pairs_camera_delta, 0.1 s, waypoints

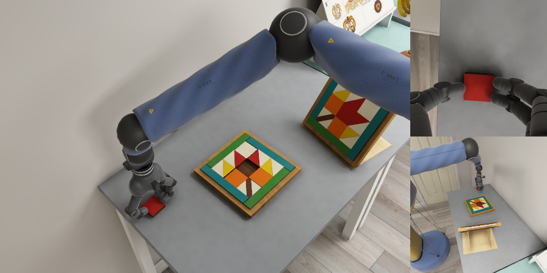R -160 210 1216, 5 67 74, 67 -57 47, 46, tips 0 -35 159, 15 34 161, -15 33 160. Base. Camera 1045, -6 -67 -74

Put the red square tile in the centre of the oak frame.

position x=+0 y=+0 z=+0 rotation rx=+0.3 ry=+0.3 rz=-0.3 grip=-3 thumb thumb_x=+0 thumb_y=+2 thumb_z=+0 index index_x=+0 index_y=-3 index_z=-2 middle middle_x=+0 middle_y=-2 middle_z=-1 | base forward=+0 left=+0 turn_left=+0.0
